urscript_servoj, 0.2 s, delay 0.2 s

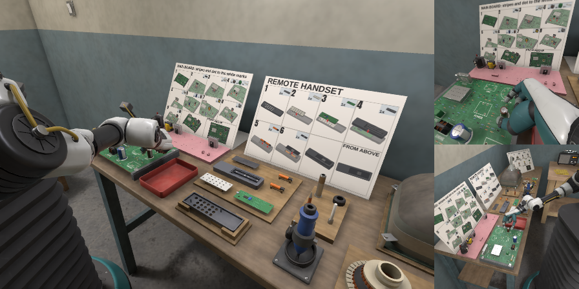R joints -32 37 112 38 -23 47, 342 -310 66, 26 59 -76, 91 -41 0, 20, tips 16 22 125, 16 70 125, 7 45 65, -10 41 58, -22 40 52. Torso joints 381. Base. Camera -293 -704 465, 85 21 -48, 24 -97 0
servoj([-0.5587, 0.6539, 1.9535, 0.6637, -0.3998, 0.8230])
rq_move(201)
set_thumb([0.016, 0.022, 0.125])
set_index([0.016, 0.070, 0.125])
set_middle([0.007, 0.045, 0.065])
set_ring([-0.010, 0.041, 0.058])
set_little([-0.022, 0.040, 0.052])
set_torso([0.381])
set_base([0.000, 0.000, 0.0000])

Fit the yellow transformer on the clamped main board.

servoj([-0.3340, 0.5694, 1.9431, 0.5867, -0.6590, 0.8177])
rq_move(187)
set_thumb([0.016, 0.018, 0.125])
set_index([0.015, 0.075, 0.125])
set_middle([0.007, 0.044, 0.073])
set_ring([-0.010, 0.041, 0.063])
set_little([-0.022, 0.040, 0.058])
